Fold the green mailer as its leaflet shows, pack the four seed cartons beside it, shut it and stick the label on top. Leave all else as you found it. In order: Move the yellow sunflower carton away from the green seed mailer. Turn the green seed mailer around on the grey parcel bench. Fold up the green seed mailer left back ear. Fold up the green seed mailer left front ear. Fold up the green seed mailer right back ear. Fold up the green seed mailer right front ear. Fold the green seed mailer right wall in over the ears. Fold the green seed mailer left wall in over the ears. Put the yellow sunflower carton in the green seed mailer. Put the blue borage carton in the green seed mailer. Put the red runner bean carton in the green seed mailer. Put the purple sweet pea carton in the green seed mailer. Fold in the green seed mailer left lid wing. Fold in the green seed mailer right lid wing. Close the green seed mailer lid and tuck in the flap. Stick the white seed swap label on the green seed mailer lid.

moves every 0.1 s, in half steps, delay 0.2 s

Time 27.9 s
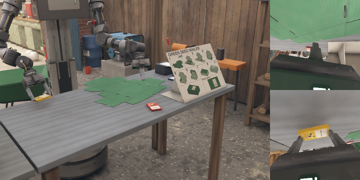C520 R365627580541582461570499571088e285565647 L511621636514581443597500523000e445570717

R424548440505534505500
R457556465507522505500
R482550485507510505516
R498530498
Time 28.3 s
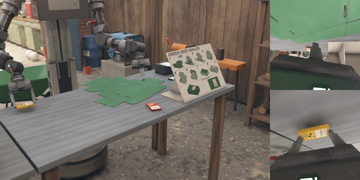C520 R349634568529584455585499553088e285565646 L511620636514581443597500523000e445570717

hold
R502502502
hold
hold
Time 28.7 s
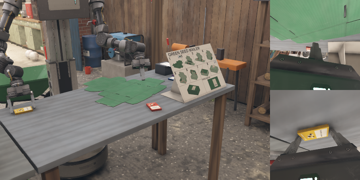C520 R349638568527586456585500552104e287566646 L511621636514581443597500523000e445570717

hold
hold
hold
hold
hold
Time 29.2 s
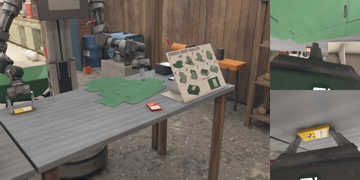C520 R349638568527586456585500552104e287566646 L511621636514581443597500523000e445570717

hold
R502474502
R509448507500498500460e483488493
R535434525500488500460
R564442546500478498460
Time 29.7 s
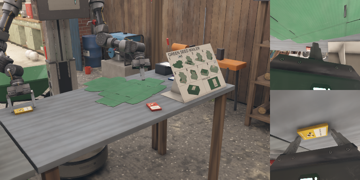C520 R350635568527586456585500552104e287566646 L511621636514581443597500523000e445570717

R590462564499468496500
R602484574499464496460
R606498576499462496460
R608500576499464494460
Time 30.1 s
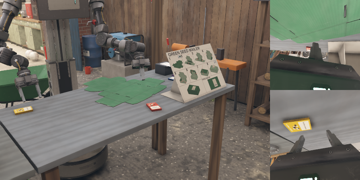C520 R363625577535585460576499565068e286565645 L511621636514581443597500523000e445570717

R608500578499462494460
R606498578499464494460
R606498578499464494460
R606500576499464496500
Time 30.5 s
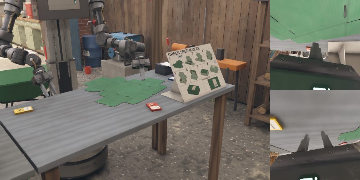C520 R384625593547583470557497582034e294568647 L511621636514581443597500523000e445570717

R606500576499462496500
R606498576499462496500
R606500578501462494500
R608498578501464494500
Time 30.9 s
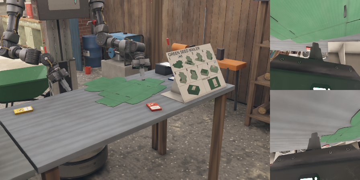C520 R405625608556581482534497594000e306571647 L511621636514581443597500523000e445570717

R608498578499464494500
R608498578499464496500
R604500578499464496500
R604498576499464496500
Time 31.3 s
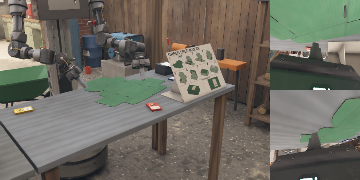C520 R430625625562579498507497600000e326572646 L511621636514581443597500523000e445570717

R606498578499462496500
R606498578499462496500
R604498576499464496500
R599498573499466496500
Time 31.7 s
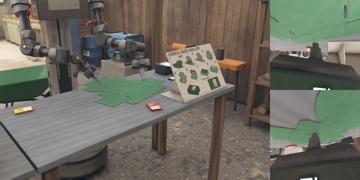C520 R450625640562577513481498598000e346567646 L511621636514581443597500523000e445570717

R584498561499472496500
R562498545499478496500
R533498525
hold
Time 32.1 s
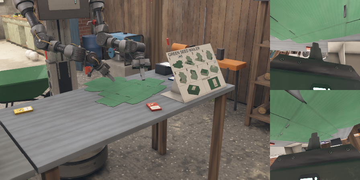C520 R466625652561576524464499593000e362561648 L511621636514581443597500523000e445570717

hold
hold
R500500500
R501512496500514500500 L495508493
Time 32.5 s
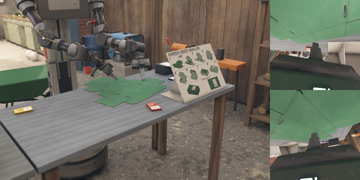C520 R469625654561575526461500592000e367558649 L511621636514581443597500523000e445570717

R499532490500540498500 L486524482502500500500
R494548487502550498500 L476544470506500501500
R492552489500538498500 L469558463508500501500
R495546491500520498500 L472562468506500501500
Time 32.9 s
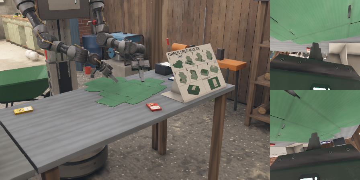C520 R469629652564575516476500597000e365561652 L509624634513582444597500523000e445570717

R499538496 L485556480504500501500
R500524498 L495544491
R500510502498502500500 L498532498
R498508502 L498520500
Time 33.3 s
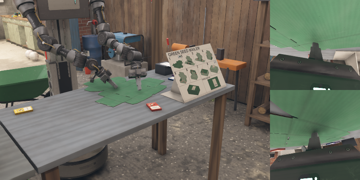C520 R468637651567574509488499599000e363565658 L505635629513584447597500523000e449568714

hold
hold
hold
R485508494502500502500 L490508503
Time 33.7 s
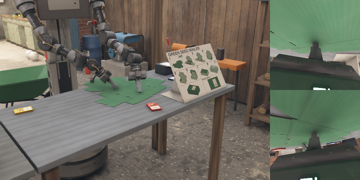C520 R468637651567574507489501599000e363565658 L505638628513583447597500523000e450567713

R470508484501502504500 L481508505502502500500
R455508473501506504500 L470510510502504502500
R446508466499508506500 L464510511502506502500
R443508461499508506500 L460508512
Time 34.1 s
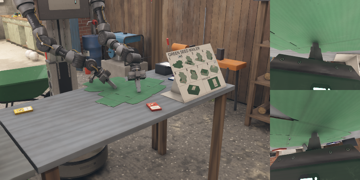C520 R466637650567574507490500599000e361566658 L503638629513584447597499523000e449568714

R446508458499508506500 L458510514502506500500
R446508452501510506500 L455510516502506500500
R445508448501510506500 L453510517500508502500
R446508444499512506500 L449510519502508502500
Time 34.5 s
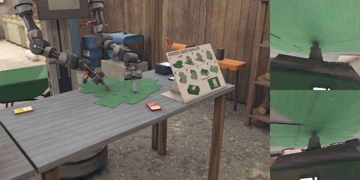C520 R456637643566575504495500600000e351569655 L497638631511584446598499519000e444570717

R448508438499512506500 L447510519502508502500
R453508437499512506500 L445510516502508502500
R461508438499512506500 L447510517502508502500e475516533
R474510456499510506500 L462510513e490512527
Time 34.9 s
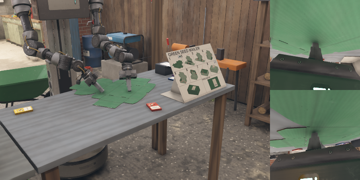C520 R447637633564577499502499600000e343571652 L488638635509583445599499515000e436574722

Le498506514
hold
hold
hold
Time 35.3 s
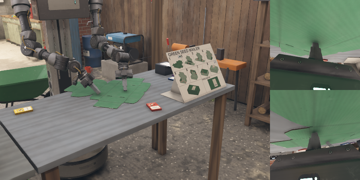C520 R443637627562578496507500600000e340571650 L482638636508583445599499512000e433576727

Le517502509
Le532504519
R497508493 Le543506524
R497506493 L498506500e543504524
R497492493 L498494502e533502521
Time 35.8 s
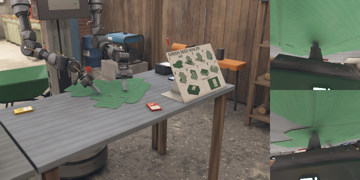C520 R443637627562578496507500600000e340571650 L482638636507583445599499512000e436576729

R499480494 L500478502e516500512
R516472498500506502500 L513466506504496501500e508500503
R532478503501512504500 L531468513506490503500
R550488505501516506500 L563480525508482503500
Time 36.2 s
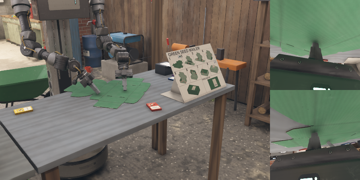C520 R443635626561579495508500600000e339571649 L482635637507584446599500512000e442577733

R558496502501520506500 L592494534511474506500
R564500503501522506500 L609502540513468506500
R560504503501520508500 L613502541513466506500
R542512502499514506500 L609500542514466504500
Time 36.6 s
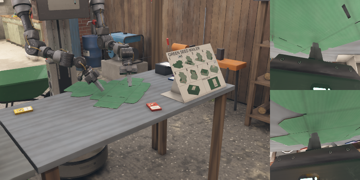C520 R452633626558581489519499598000e351568652 L496632642512587452597501526000e448575731

R524524501499510504500 L609500542516466504500
R508524499 L601508541514468504500
R504516501 L590516535512472504500
R500510500 L559526525508480503500
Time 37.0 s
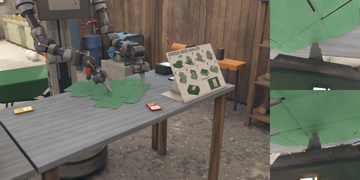C520 R460636627554583485528500596000e360565654 L515632649518591463589501545000e457572728

L525530512
L499526506502498500500
L491514505
L482506514502500500500
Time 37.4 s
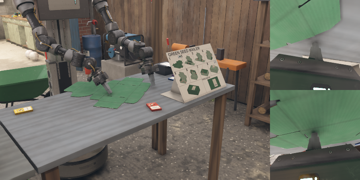C520 R460638627554583484529500596000e361564655 L528638654520594471582501557000e466567725

L474504527
L472502538502498500500
L473500547
L468502552502498502500
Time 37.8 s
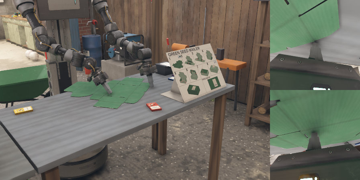C520 R460638627554583484529500596000e361565655 L525639657520594472582500557000e463569728

L461502559502498502500
L455502562
L446504565502498500500
L438504566
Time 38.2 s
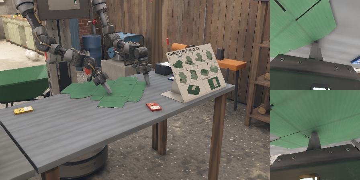C520 R460638627554583484529500596000e361565655 L519639667520594473581500559000e455575737

L432504563502502502500
L427502560502504502500
L423502556502506502500
L420502549502508500500
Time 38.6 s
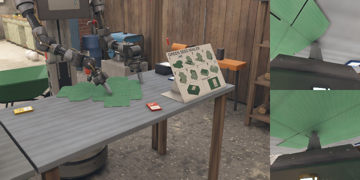C520 R460638627553583484529500596000e361565655 L507639680520594473581500559000e442580749

L419502543502510500500
L422504535502512502500
L425502528502512502500
L436502521502512502500
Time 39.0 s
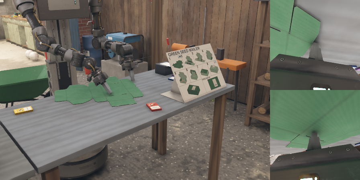C520 R460638627553583484529500596000e361565655 L492639690518595474583499555000e429582760

L441502516500512502500
L452504509500512502500
L465500507500510500500
L489486508
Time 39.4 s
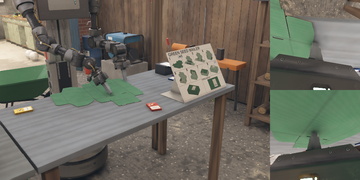C520 R460638627553583484529500596000e361565655 L477639696515595472588500547000e418581769

L512472514
L534464515
L545466509
L551474471498500500500
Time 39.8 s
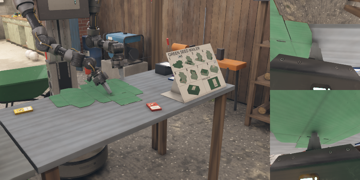C520 R460638627553583484529500596000e361565655 L475636698514595472590500544000e415580768

L555484425496502497500
L556492395496502497500
L553498386496502497500
L550500382494502497500
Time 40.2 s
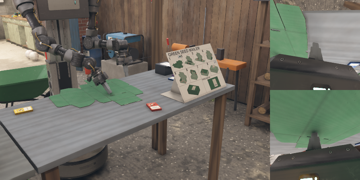C520 R460638627554583484529500596000e361565655 L484631692514594470590500544000e418581755

L548500382494502497500
L546500379492500497500
L546500379492500497500
L546502381494502497500
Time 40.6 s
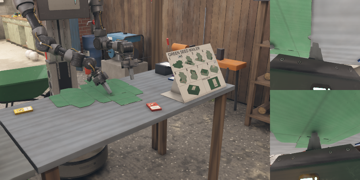C520 R460638627553583484529500596000e361565655 L495631667515593467591500542000e441579743

L548500380494502497500
L545500383494502497500
L544500391494502497500
L537500410494502497500
